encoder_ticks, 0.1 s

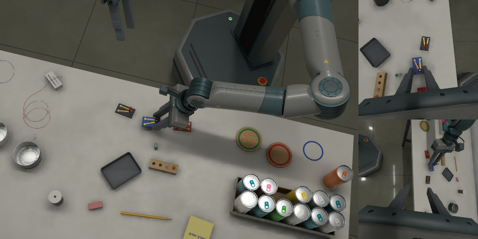R joints 106 3 -97 74 -63 63 -71, 635 193 219, 0 45 -89, 67 67 34, 61. L joints 108 72 -122 108 84 -49 13, 613 440 35, 39 -18 -90, -41 -91 0, 34. Torso joints 621. Camera 856 904 1305, -23 -32 -92, -92 37 10
3253,2086,946,2893,1329,2770,1241,61,3272,2872,657,3282,3007,1492,2195,34,621

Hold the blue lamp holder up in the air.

3249,2084,946,2893,1329,2762,1250,61,3297,2876,681,3265,3078,1447,2076,0,621
